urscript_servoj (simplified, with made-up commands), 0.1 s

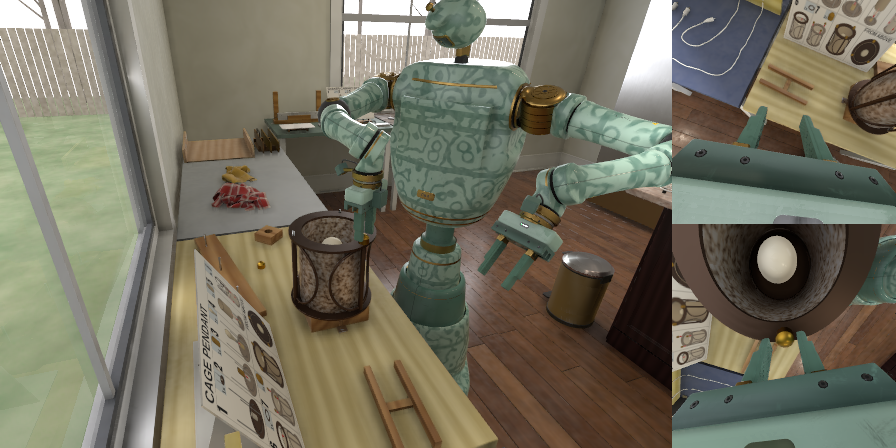R joints 87 -2 -87 60 -133 109 111, 512 38 281, 0 0 -100, -99 -10 0, 36. L joints 68 78 -77 118 -132 53 14, 484 337 283, 59 -22 -78, -35 -94 0, 47. Torso joints 428. Base. Camera 1152 499 698, -68 -58 -45, -66 75 2
right: servoj([1.5139, -0.0351, -1.5114, 1.0490, -2.3220, 1.9106, 1.9328])
right: rq_move(172)
left: servoj([1.1786, 1.3695, -1.3489, 2.0621, -2.3004, 0.9262, 0.2394])
left: rq_move(147)
set_torso([0.428])
set_base([0.000, 0.000, 0.0000])

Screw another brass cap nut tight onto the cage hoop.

right: servoj([1.5575, -0.0171, -1.5204, 1.0739, -2.2879, 1.9301, 1.8174])
right: rq_move(151)
set_base([0.000, 0.000, -0.0001])
